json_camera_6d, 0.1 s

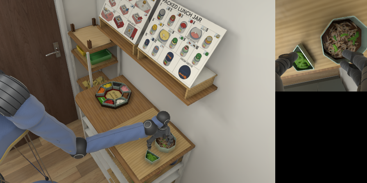R 140 336 1498, -2 72 70, 94 -23 26, 108, tips 0 -70 177, 15 62 178, -15 61 178. Base. Camera 1369, 4 -72 -69
{"arm": {"position": [0.140, 0.336, 1.498], "rotation": [-0.344, -0.659, 0.669, 0.939, -0.229, 0.258], "gripper": 0.108, "thumb": [0.000, -0.070, 0.177], "index": [0.015, 0.062, 0.178], "middle": [-0.015, 0.061, 0.178]}, "base": [0.000, 0.000, 0.000]}

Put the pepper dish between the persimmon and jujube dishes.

{"arm": {"position": [0.118, 0.354, 1.480], "rotation": [-0.569, -0.577, 0.586, 0.822, -0.385, 0.419], "gripper": 0.098, "thumb": [0.000, -0.062, 0.176], "index": [0.015, 0.058, 0.178], "middle": [-0.015, 0.058, 0.178]}, "base": [0.000, 0.000, 0.000]}
